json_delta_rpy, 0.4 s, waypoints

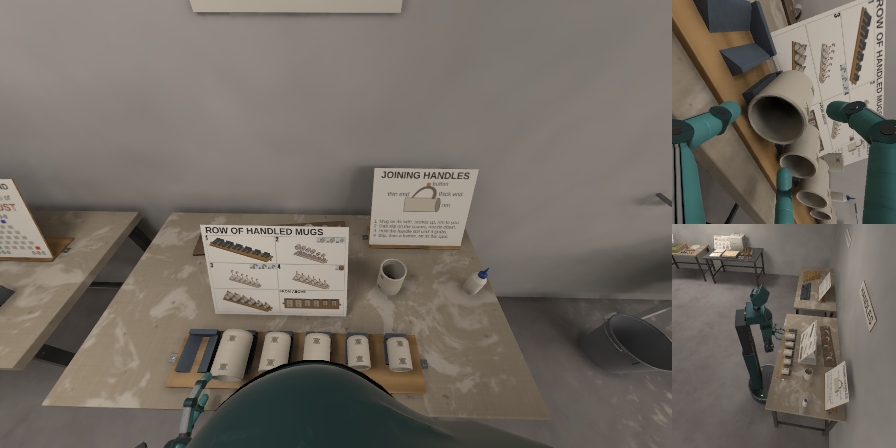R 256 227 81, 89 -33 -32, -5 -77 64, 98, tips 0 -58 152, 49 28 152, -50 29 152. Base. Head -16 48. Camera 105 -21 766, 64 -18 -74, -27 -96 0

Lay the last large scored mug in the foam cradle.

{"arm": {"position": {"x": -1.9, "y": 1.2, "z": 8.2}, "rotation": {"roll": -0.3, "pitch": -0.2, "yaw": -0.1}, "thumb": {"thumb_x": 0.0, "thumb_y": -0.9, "thumb_z": 0.0}, "index": {"index_x": 1.0, "index_y": 0.5, "index_z": 0.0}, "middle": {"middle_x": 0.4, "middle_y": 0.1, "middle_z": 0.0}}, "head": {"pan": 0.2, "tilt": 0.0}}
